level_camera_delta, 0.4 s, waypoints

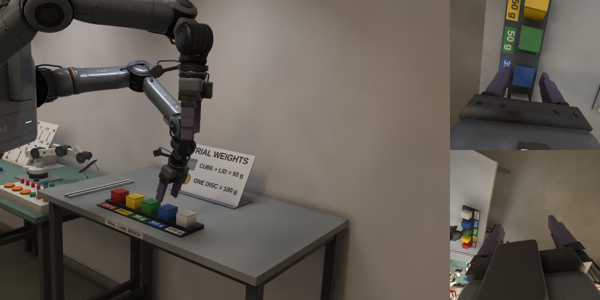R -71 175 1043, 0 100 0, -7 0 -100, 94. L -183 497 1547, -27 94 21, 61 0 79, 64. Base. Camera 595, 1 20 98, 100 -5 0

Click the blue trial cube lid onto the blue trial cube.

R500500500 L465439477500500500530 B500500500
